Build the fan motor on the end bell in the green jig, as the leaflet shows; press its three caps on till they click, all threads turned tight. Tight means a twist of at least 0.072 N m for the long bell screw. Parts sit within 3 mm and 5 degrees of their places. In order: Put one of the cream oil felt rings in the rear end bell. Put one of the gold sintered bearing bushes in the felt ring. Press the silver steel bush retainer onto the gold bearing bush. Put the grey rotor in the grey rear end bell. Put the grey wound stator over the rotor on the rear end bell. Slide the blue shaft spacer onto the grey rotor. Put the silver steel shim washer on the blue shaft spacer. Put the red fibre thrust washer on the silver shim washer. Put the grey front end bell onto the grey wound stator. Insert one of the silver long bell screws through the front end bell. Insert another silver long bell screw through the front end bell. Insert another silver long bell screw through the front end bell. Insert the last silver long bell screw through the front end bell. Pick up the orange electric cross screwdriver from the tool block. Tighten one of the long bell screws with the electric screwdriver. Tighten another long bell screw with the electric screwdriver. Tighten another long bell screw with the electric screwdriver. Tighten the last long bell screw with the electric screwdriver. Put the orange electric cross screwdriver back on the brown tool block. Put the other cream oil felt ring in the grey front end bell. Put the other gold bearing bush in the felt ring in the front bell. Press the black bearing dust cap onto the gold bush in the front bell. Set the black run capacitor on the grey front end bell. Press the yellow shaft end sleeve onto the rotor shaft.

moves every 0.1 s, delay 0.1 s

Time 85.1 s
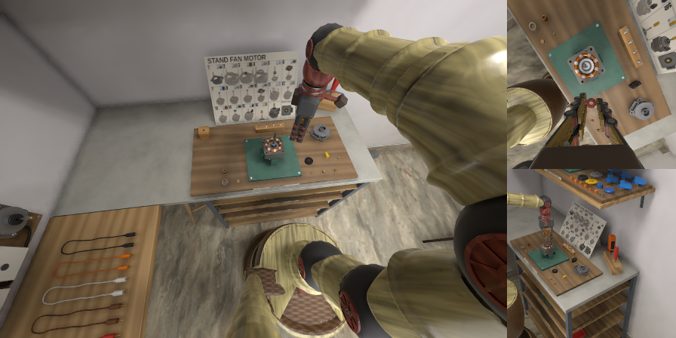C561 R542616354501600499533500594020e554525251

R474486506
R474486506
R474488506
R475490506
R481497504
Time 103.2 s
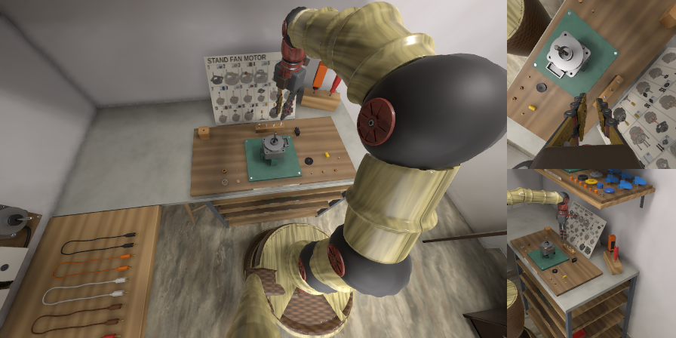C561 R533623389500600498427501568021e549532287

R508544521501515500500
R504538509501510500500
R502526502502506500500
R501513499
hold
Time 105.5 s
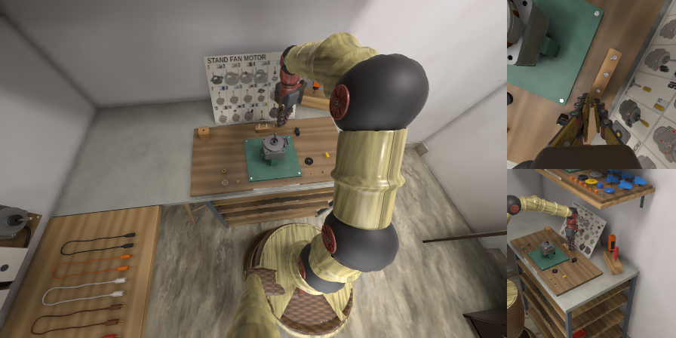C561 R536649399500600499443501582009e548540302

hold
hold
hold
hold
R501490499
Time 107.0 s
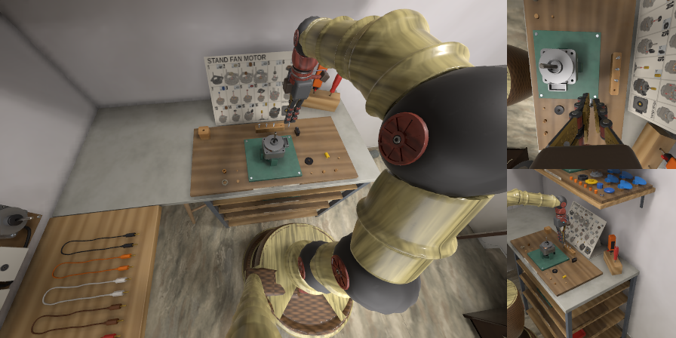C561 R540624380500600501480499598007e551529277

R502486458498519500500
R494486459498517500500
R487487459499516500500
R480494465499516500500
R478503475499516501500
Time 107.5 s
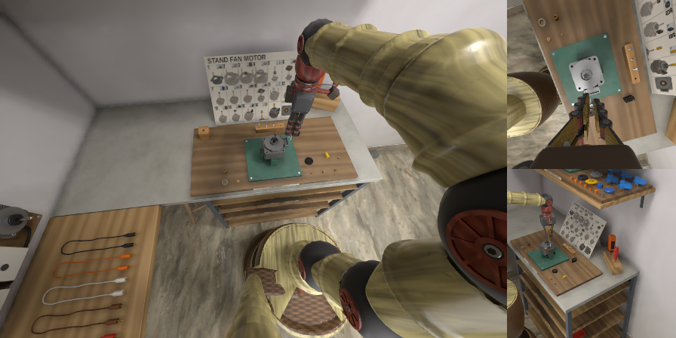C561 R538616356500600501516499599007e553525255

R484513487498512501500
R493517495499508501500
R499511499
R501503498
hold
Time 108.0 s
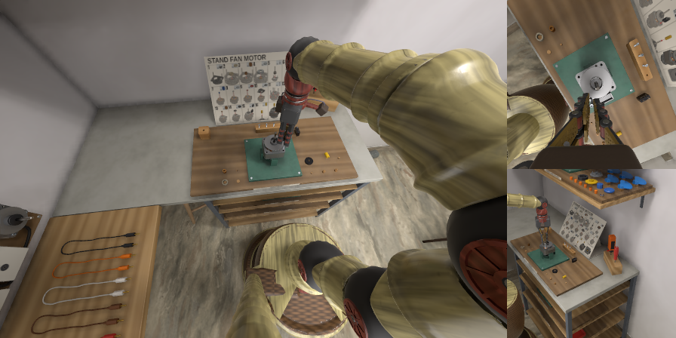C561 R533622351500600499531501595007e553525252

hold
hold
hold
hold
R501501499
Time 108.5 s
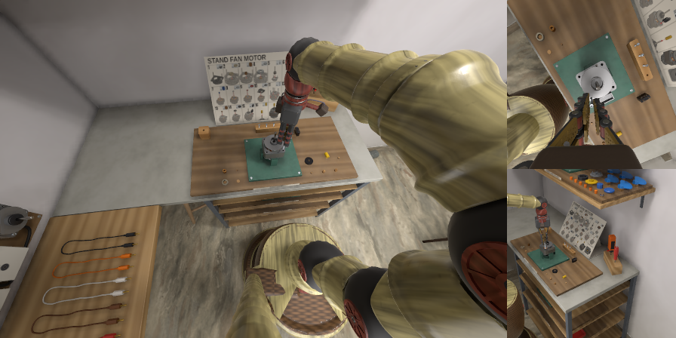C561 R532622351500600499531501595007e554525252

R501505498
R501506498
R501506499
R501507499
R501510499
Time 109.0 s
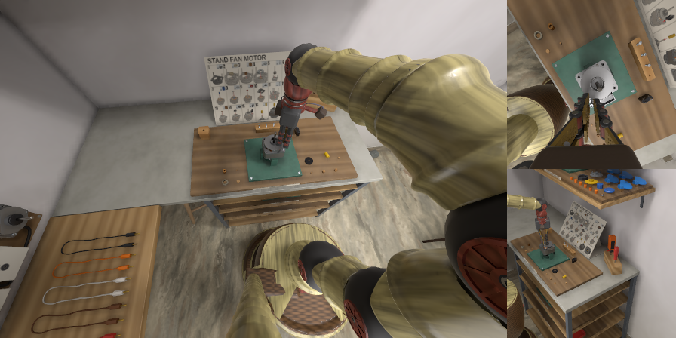C561 R532624351500600499531501595007e553526252

R501510499
R501508499
R501504499
hold
hold
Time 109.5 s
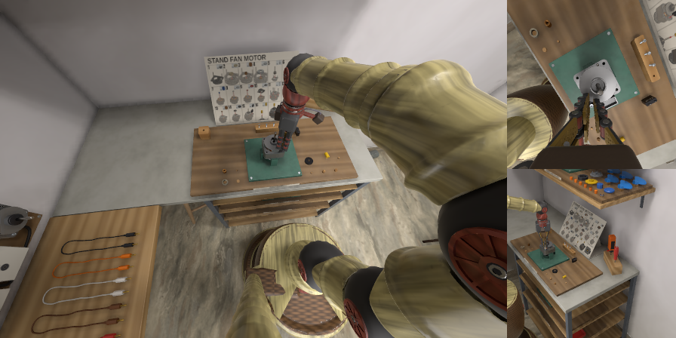C561 R532629351500600499531501595007e553526254

hold
R501499499500500500510
R501499499500500500507
hold
hold
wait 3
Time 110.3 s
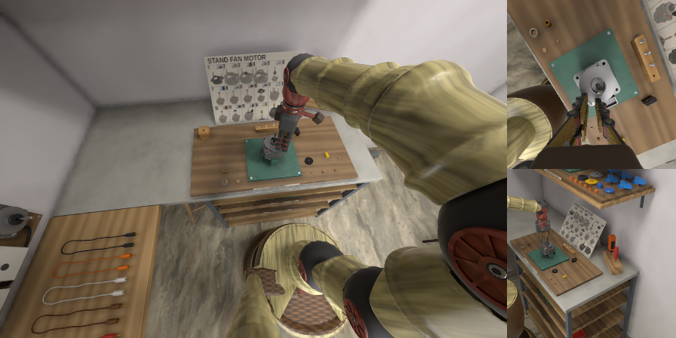C561 R532630351500600499531501595014e553526254

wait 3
R501490499500502500500
R502481500500504500500
R505472503500509500500
R510471508500513500506
R516480519500515500500
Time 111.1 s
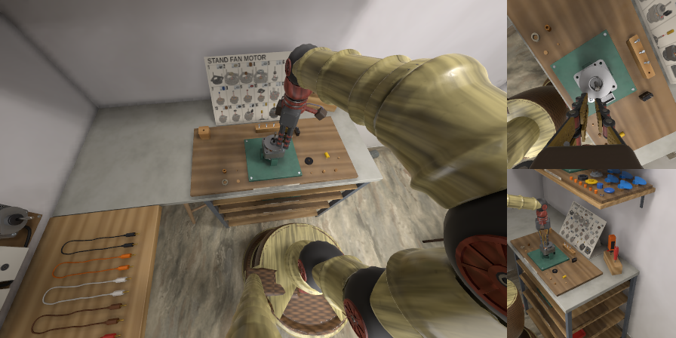C561 R533625351500600499535501594015e553526252

R520493528499515500500
R514504537499515500500
R504509541500515499500
R496511542501517499500
R491510541501518499500
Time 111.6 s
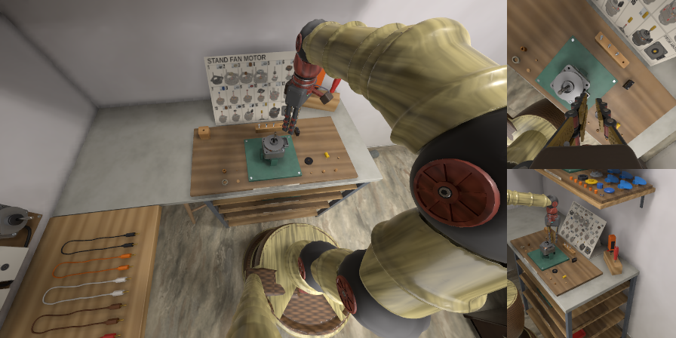C561 R539620365499600498558502581018e552527267

R487511543501518500500
R485513545501518500500
R485516542501518500500
R487519537501518500500
R489526531501518500500
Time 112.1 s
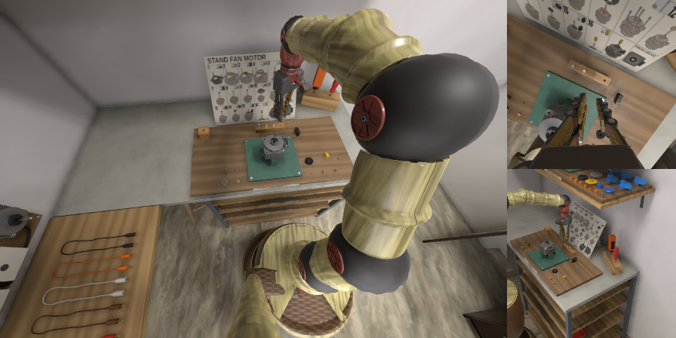C561 R532628390501600498583501556021e548533289

R491532525502517500500
R494530514502512500500
R498522504501506500500
R500511498501503501500
R501502498501501501500
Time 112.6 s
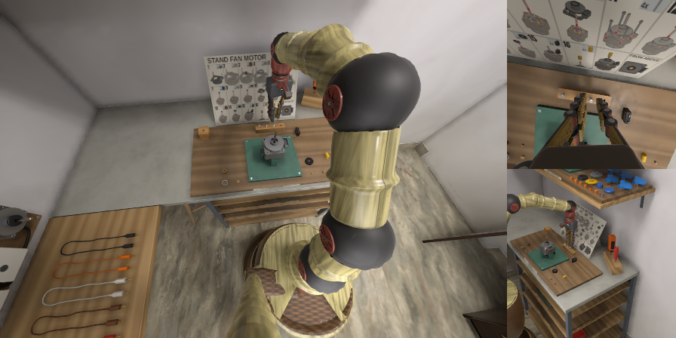C562 R528641400501600499594500534021e545539302

R501498499
hold
hold
hold
R500505499
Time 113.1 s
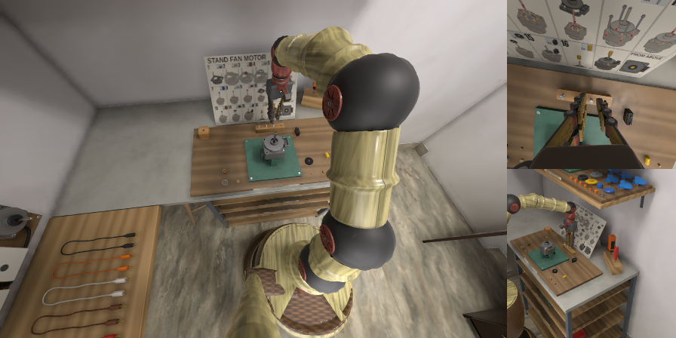C561 R528643401500600499594500533021e545540302

R500511498
R501513498
R501510498
R501505499
hold
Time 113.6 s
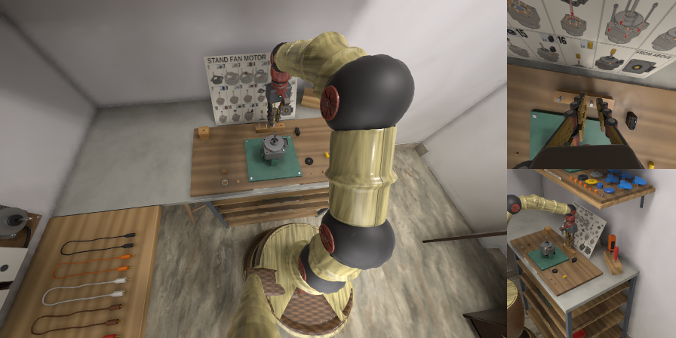C561 R528649400500600499594500533021e545541303

R501498499
R501498498500500500480
hold
R501498499
hold
hold
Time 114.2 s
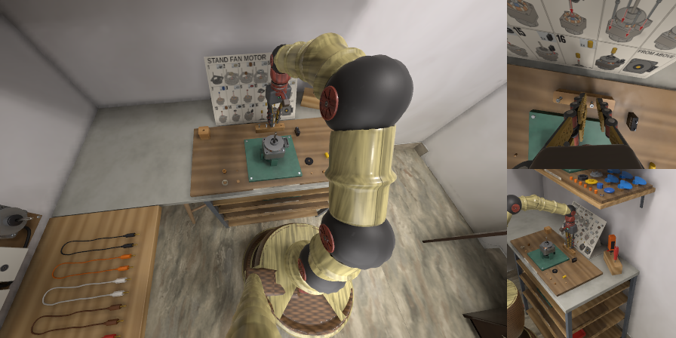C561 R528649400500600499594500533021e545541303

hold
hold
hold
hold
hold
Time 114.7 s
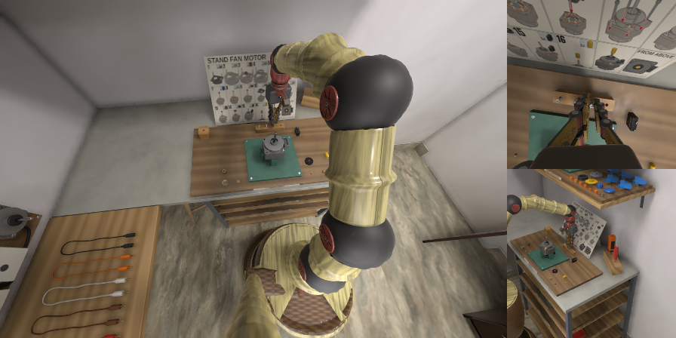C561 R528649400500600499594500533008e545541303

hold
hold
R501490499
R501481499
R501470496501503500500
R502466491500506500500
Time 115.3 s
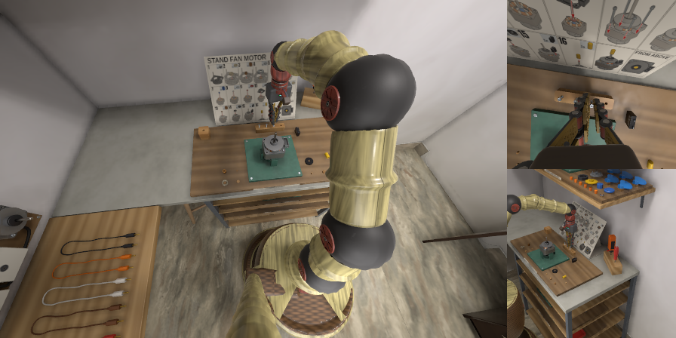C562 R528647400500600499594500533007e545540302

R503465483500511500500
R504470475499515500500
R504474469499518500500
R504477467499519500500
R504480469499517500500
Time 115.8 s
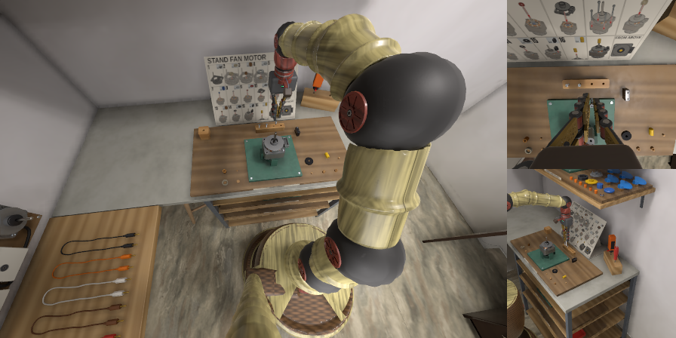C561 R529631393500600500599500516007e547533290

R504483470499515500500
R504485472499515500500
R505486472499515500500
R505488474499514500500
R504491476500513500500
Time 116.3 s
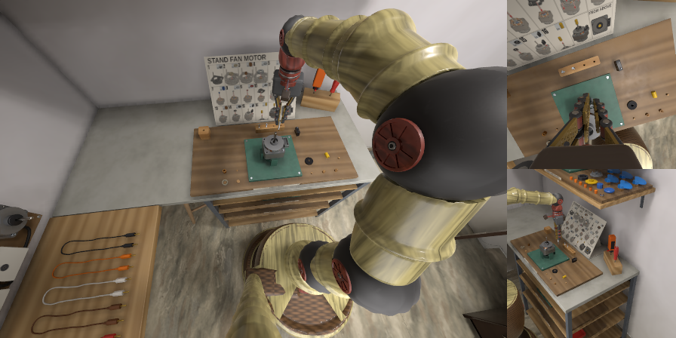C561 R531622376500600499599499483007e550528275

R503498481500509500500
R502504487499505500500
R501505494499502500500
R501501499500501500500
hold
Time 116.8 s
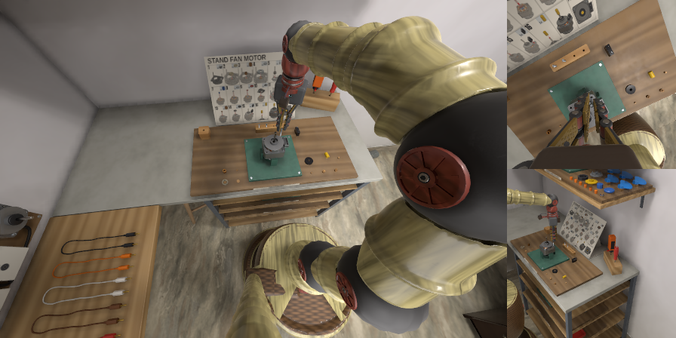C561 R532621369500600499595499470007e551527268

hold
hold
hold
R501502499
R501506499
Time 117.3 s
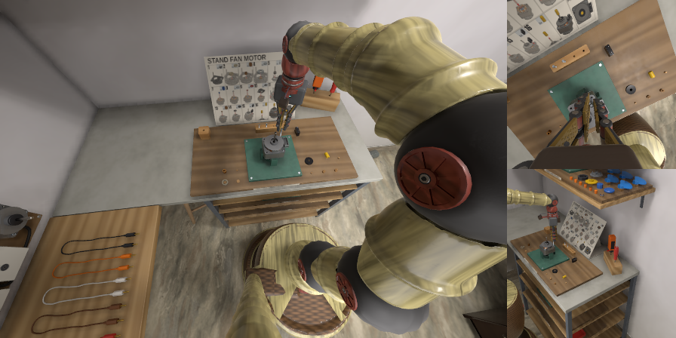C561 R532622368501600499595499469007e551527268

R501507499
R501506499
R501507499
R501510498
R501510499
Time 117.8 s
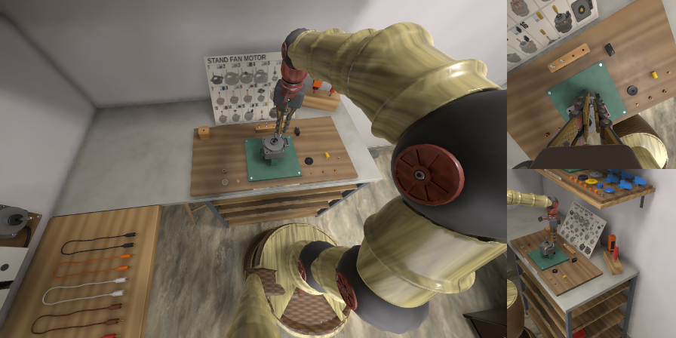C561 R532626368501600499595499469007e551527269

R501508499
R501504499
hold
hold
hold
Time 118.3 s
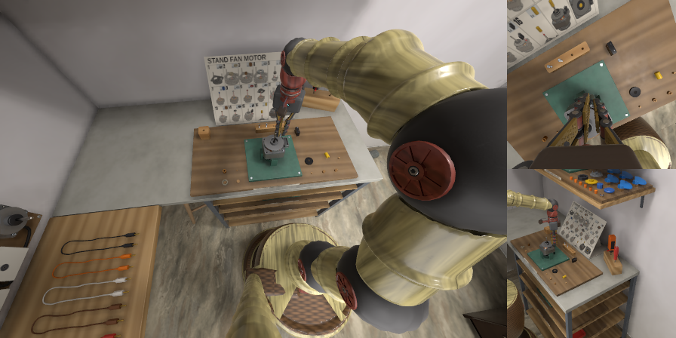C561 R532630368501600499595499469007e550528270

R501498499500500500510
R501499499500500500506
hold
hold
R501498499
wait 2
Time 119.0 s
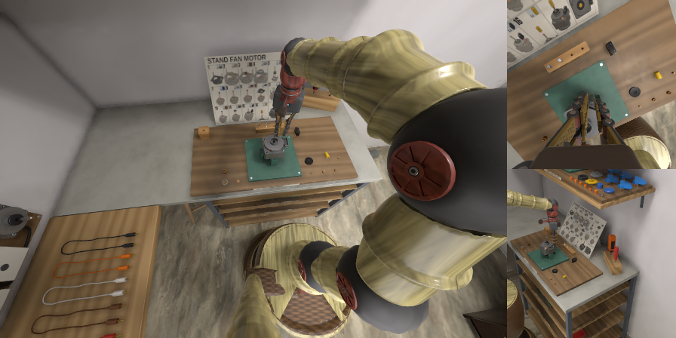C561 R532630368501600499595499469014e550528270

hold
R500490501
R497484504500499500500
R490486515500498500500
R482495526500496500507
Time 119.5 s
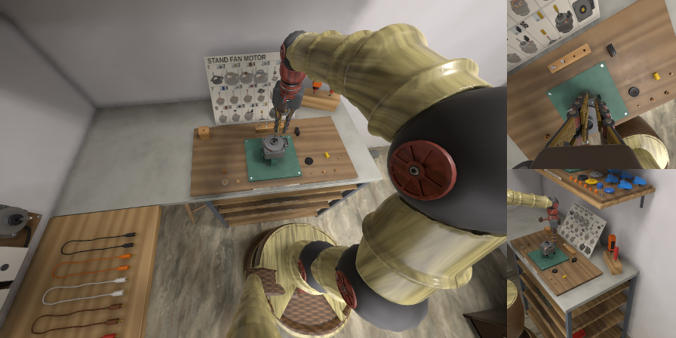C561 R531626370501600499595499470014e550528270

R478504534500496500500
R477509534500496500500
R477513534501496501500
R476516535501496501500
R476522535501496501500
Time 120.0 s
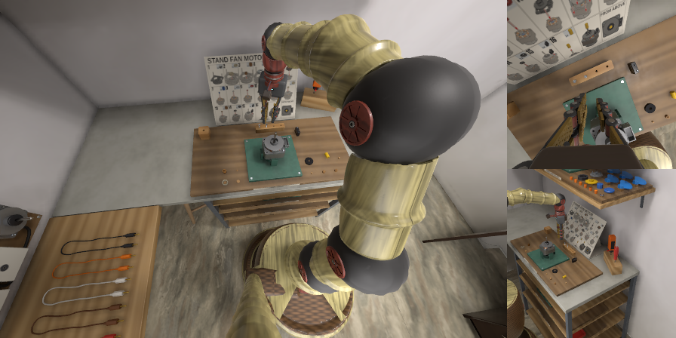C561 R519630387501600499597499477021e545532287

R478527532501496501500
R486527520501497501500
R495521508
R500510500
hold
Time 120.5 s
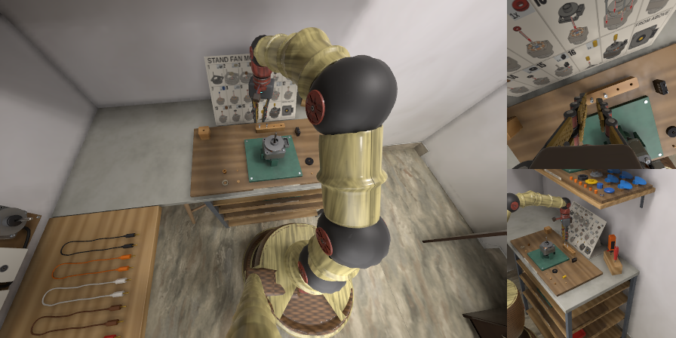C562 R511643398501600498598499481021e540540302

R501498499501500500500
hold
hold
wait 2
R501505499
R501512498
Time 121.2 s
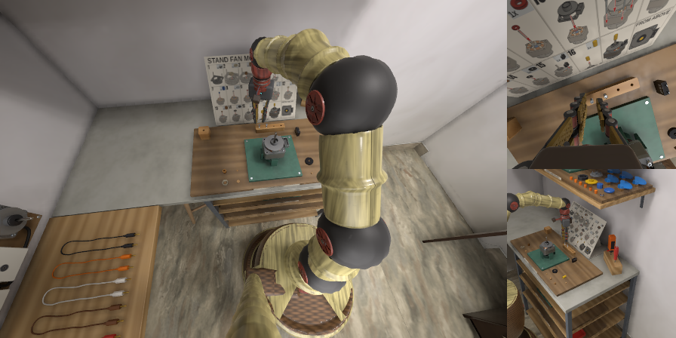C561 R511643398501600499598499481021e539540302

R501514498
R501510499
R501504499
hold
R501498499
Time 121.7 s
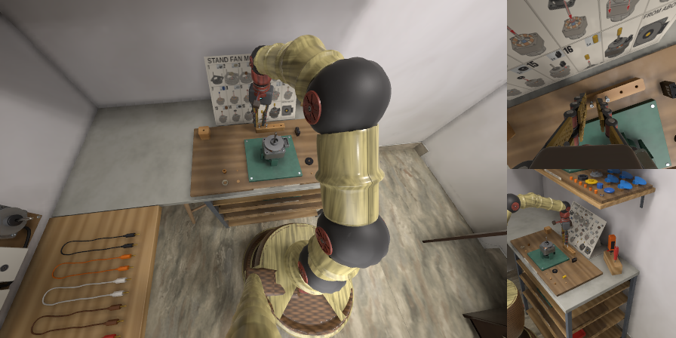C561 R511649398501600499598499481021e539542303

R501498499500500500479
hold
hold
hold
hold
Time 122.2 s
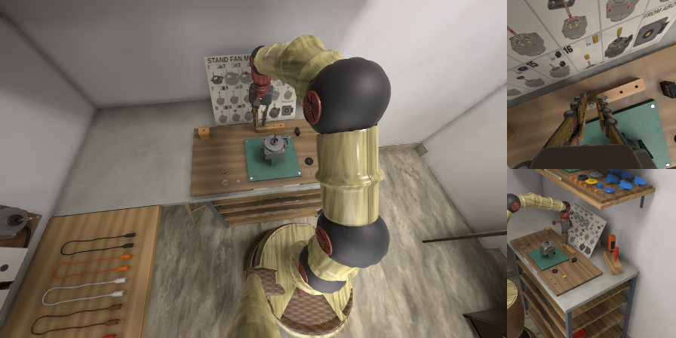C561 R511649398501600499598499481020e539542303

hold
hold
hold
hold
hold
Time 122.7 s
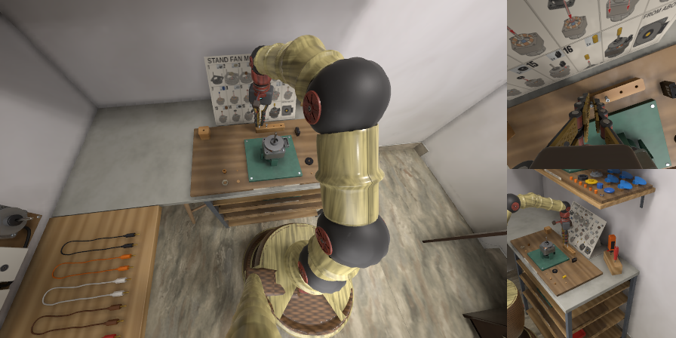C561 R511649398501600499598499481008e539542303

hold
hold
R501490499
R501480499
R501469498
R502463494
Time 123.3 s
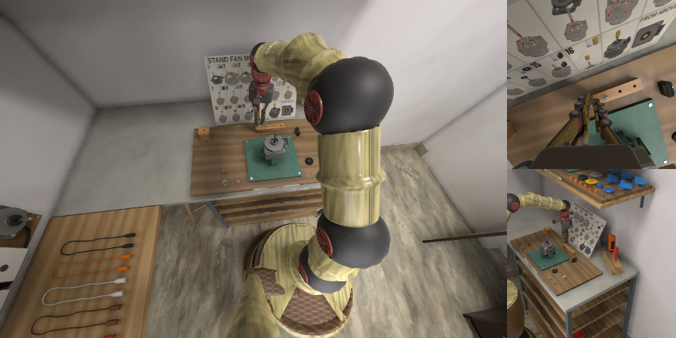C562 R511647398501600499598499481007e539541302

R503457484500501500500
R504454474500503500500
R505457464500503500500
R506461458499503500500
R507466455499503500500
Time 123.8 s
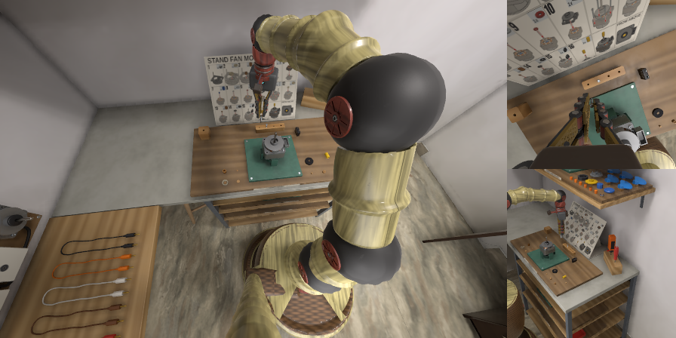C561 R513625389500600500598500478007e543533289

R507469453499503500500
R507471451498503500500
R507474450498503500500
R507484450499503500500
R507497453
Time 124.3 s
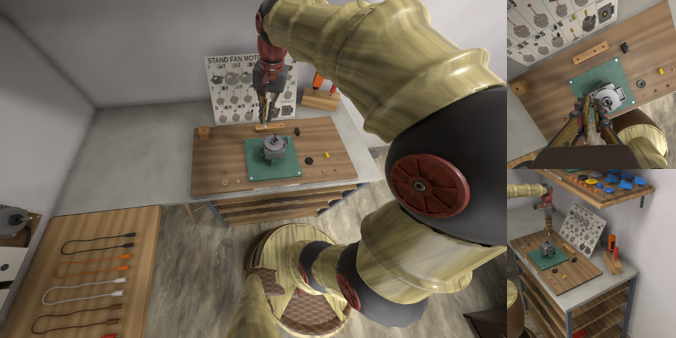C561 R516609365500600500596500473007e549526265

R506517465499502500500
R504532479498503500500
R502534491
R501524496
R501511497
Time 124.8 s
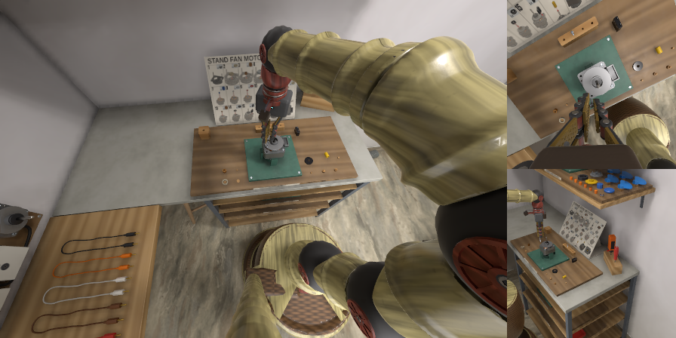C561 R518617351500600499595499469007e552526255

hold
hold
hold
hold
hold
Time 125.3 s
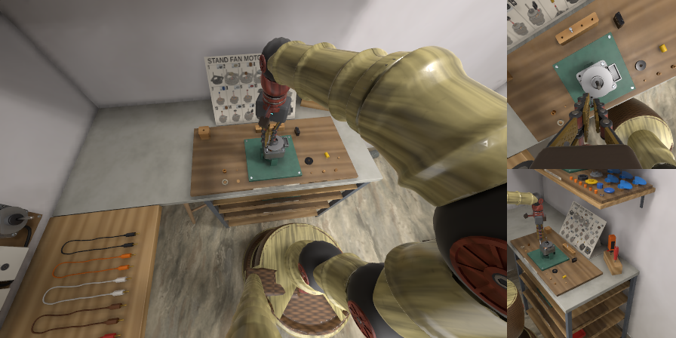C561 R518622350500600499595499469007e552526254

R501502499
R502505500
R502507500
R501506500
R501507499
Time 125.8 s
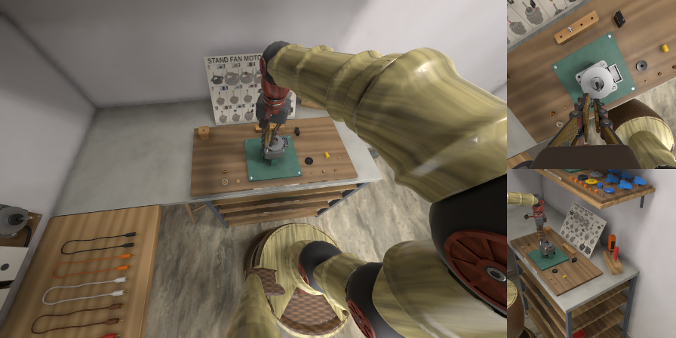C561 R518624350500600498595499469007e552526255

R501509499
R501510499
R501508499
R501504499
hold
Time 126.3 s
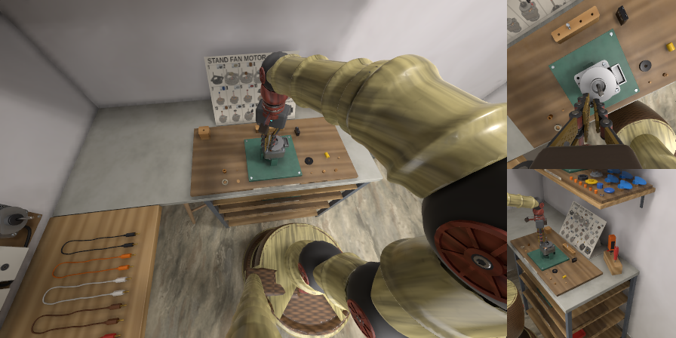C561 R518629350500600499595499469007e552526257

hold
R501499499500500500510
R501499499500500500506
hold
hold
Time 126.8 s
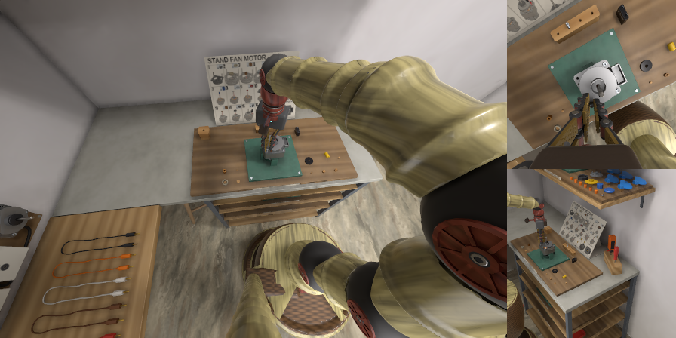C561 R518630350500600499595499469009e552526257

hold
hold
hold
hold
R500490499
R499480500
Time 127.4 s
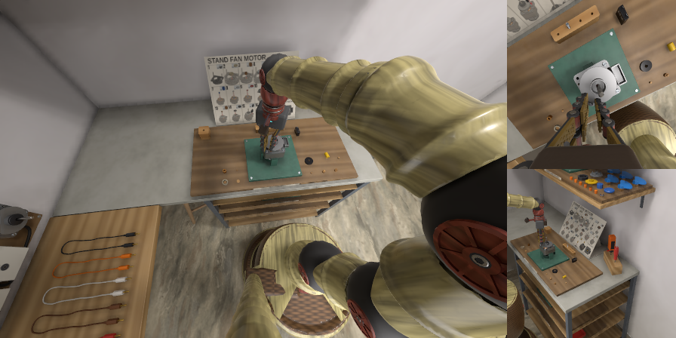C561 R518629350500600499595499469014e552526257

R495471504
R490470511500500500507
R484481523
R482497534500500500500
R490509544
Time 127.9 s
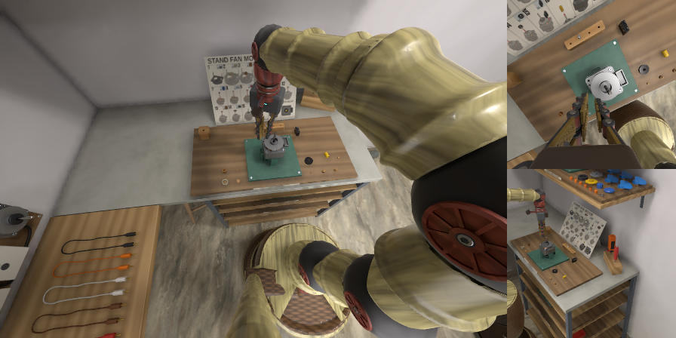C561 R513618358501600499595499469014e550526260

R501512550
R511513551
R516513551
R518516550
R518520548502500500500
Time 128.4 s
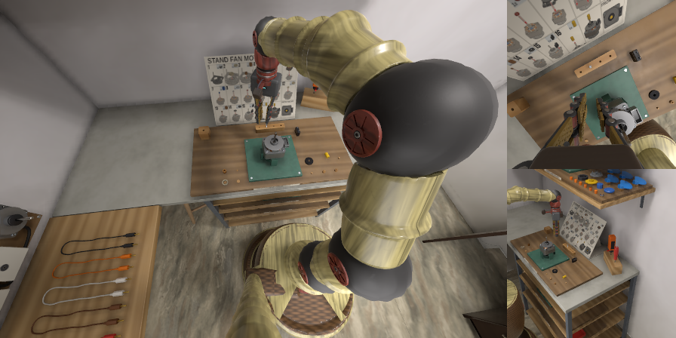C561 R514625380500600498595499469021e544531283

R515529541
R512535531
R508533517
R504524506
R502511500
